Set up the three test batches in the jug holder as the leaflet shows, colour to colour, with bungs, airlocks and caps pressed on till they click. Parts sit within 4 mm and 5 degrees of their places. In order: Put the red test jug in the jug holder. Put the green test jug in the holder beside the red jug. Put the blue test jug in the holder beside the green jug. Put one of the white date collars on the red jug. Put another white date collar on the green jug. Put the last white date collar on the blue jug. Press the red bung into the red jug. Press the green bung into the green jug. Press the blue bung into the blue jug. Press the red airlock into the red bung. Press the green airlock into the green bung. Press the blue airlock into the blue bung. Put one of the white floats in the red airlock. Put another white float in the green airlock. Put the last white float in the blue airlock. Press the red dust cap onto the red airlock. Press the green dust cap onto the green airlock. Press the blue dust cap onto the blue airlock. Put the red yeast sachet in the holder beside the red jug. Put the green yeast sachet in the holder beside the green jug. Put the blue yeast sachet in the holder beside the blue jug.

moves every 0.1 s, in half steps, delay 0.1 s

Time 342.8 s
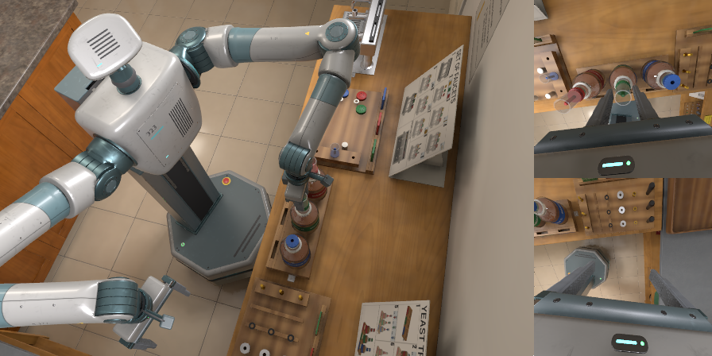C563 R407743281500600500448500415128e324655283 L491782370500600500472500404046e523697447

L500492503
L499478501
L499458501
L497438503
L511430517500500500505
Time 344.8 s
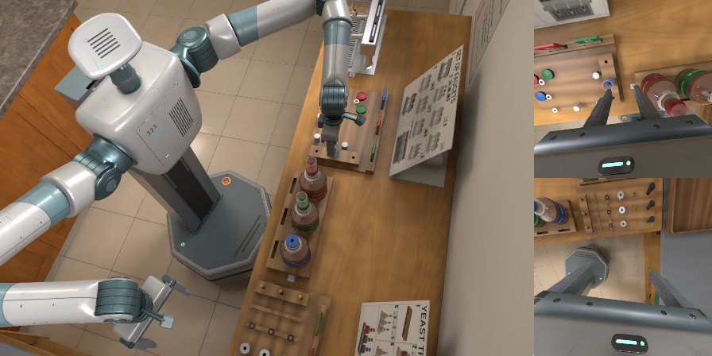C563 R407743281500600500448500415128e324655283 L519797426500600500472500404051e520707506

L513568561e483526543
L509552537
L504536518
hold
hold
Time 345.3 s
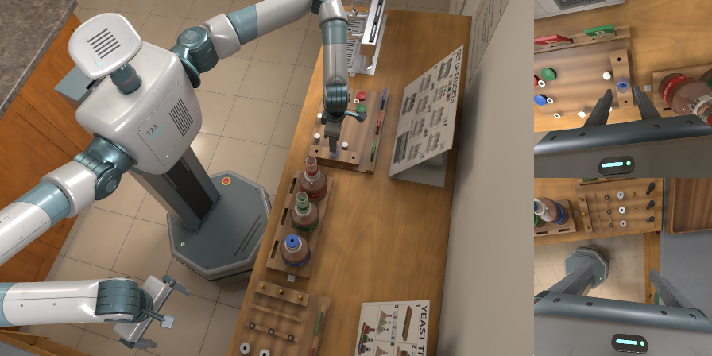C563 R407744281500600500448500415128e325655283 L521808436500600500472500404051e516712516

hold
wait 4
L499498499
hold
hold
hold
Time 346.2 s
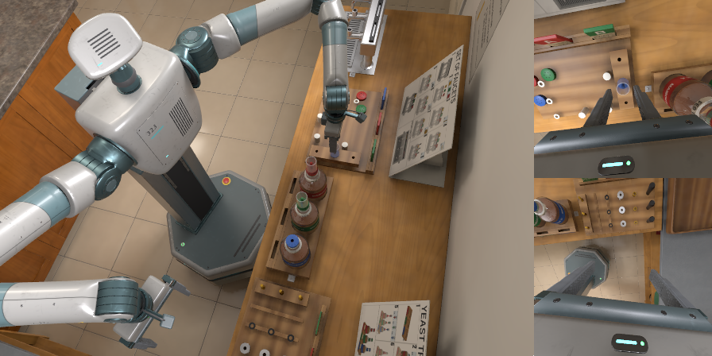C563 R407743281500600500448500415128e325655283 L521809436500600500472500404051e516713516

hold
L499512501
L499526501
L497544500
L497554500
L499556501
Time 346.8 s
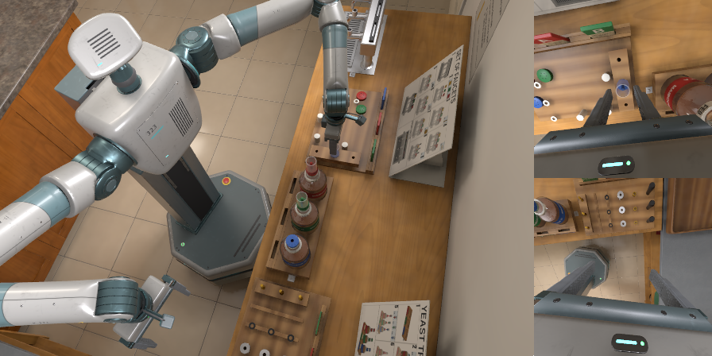C563 R407743281500600500448500415128e325655283 L521814436500600500472500404051e517715515

L499550501
L499536501
L499524501
hold
hold
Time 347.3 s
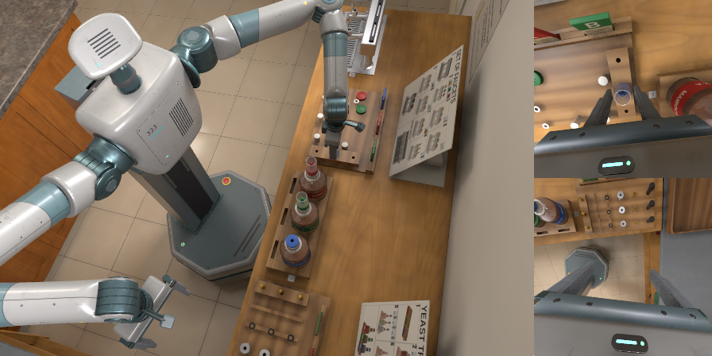C563 R407743281500600500448500415128e325655283 L521822436500600501472500404051e517719513

hold
L499498501499500499460
L499498501499500499460
L499498501500500500460
L499498501500500500490
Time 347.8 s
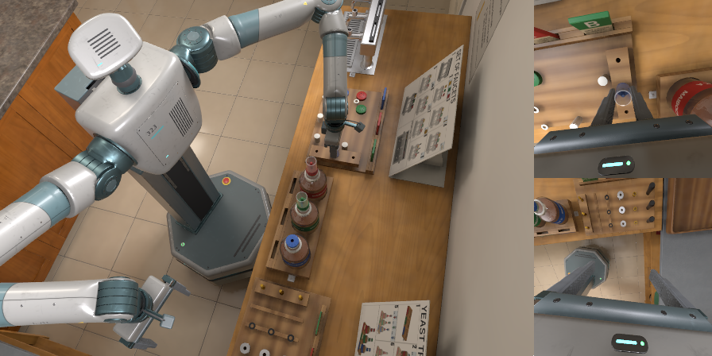C563 R407743281500600500448500415128e325655283 L521822436500600500472500404034e517720513

L499496501500500500490
L499484501500500500490
L499468501
L499448501e499472507
L499430499e499464507
L497412486e503456500
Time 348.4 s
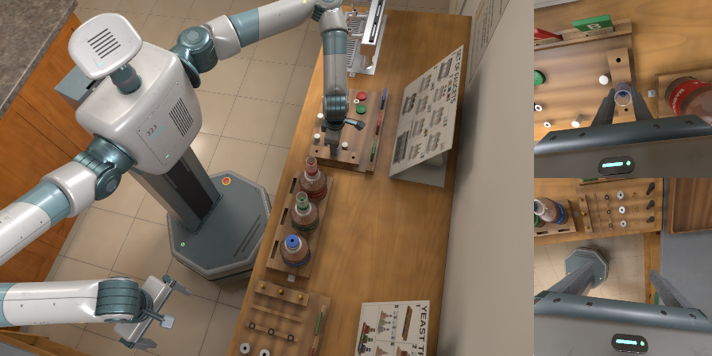C563 R407743281500600500448500415128e325655283 L521819436500600500472500404034e517718514

L493402468e508456480
L487400442e518456459
L483402418e526456433
L480408401e531456412
L478412391e530454395
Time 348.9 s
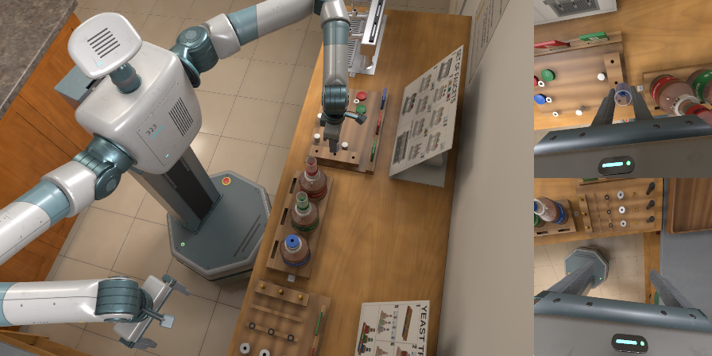C563 R407743281500600500448500415128e325655283 L520801428500600500472500404034e519709510

L477418387
L475420383
L472422383
L471424381
L467426383e506456380
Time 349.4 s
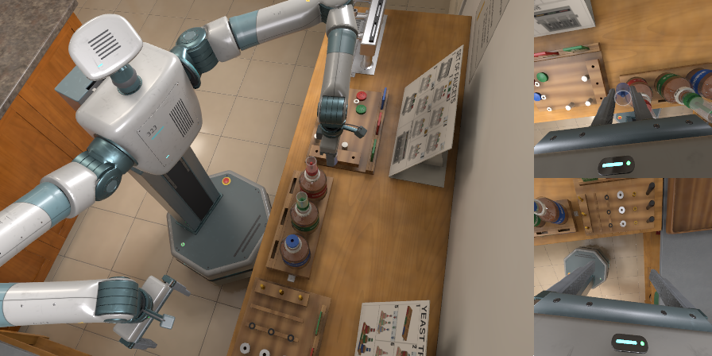C563 R407744281500600500448500415128e325655283 L516784406500600500472500404034e524700488

L464428383e501456380
L457432384e495458380
L453436383e489462380
L443442384e482466376
L436450383e477468376
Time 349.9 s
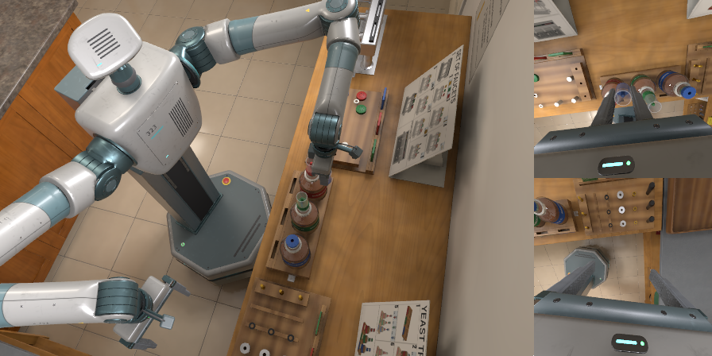C563 R407744281500600500448500415128e325655283 L509771382500600501472501404034e524692465

L429462384
L422474386
L417490387
L416502392
L419518400
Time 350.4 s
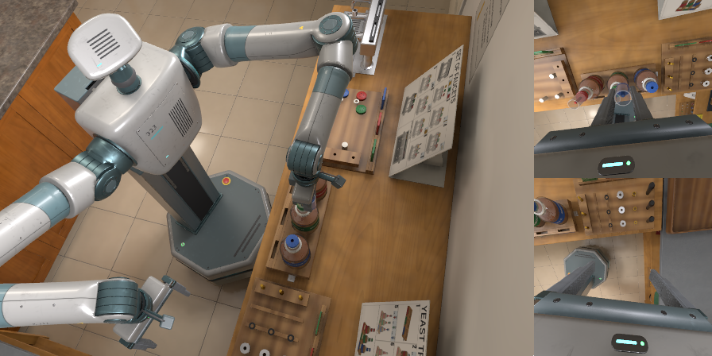C563 R407744281500600500448500415128e325655283 L495764358500600501472501404034e519687439

L429530413
L444538434e467520422
L462542456
L479540476
L490534490
